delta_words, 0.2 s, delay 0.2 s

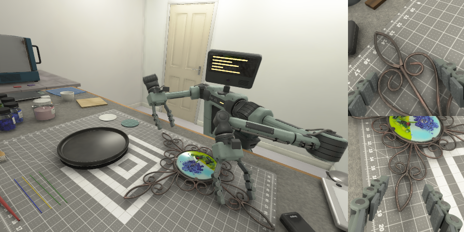R -4 329 677, 41 71 -58, -82 1 -57, 58. L 227 382 342, 16 71 -69, -98 0 -22, 90. Camera 403, 4 39 92, 99 -11 0

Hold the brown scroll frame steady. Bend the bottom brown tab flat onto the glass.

R right 7 down 24 near 13 L right 0 tipaway 0 close 10
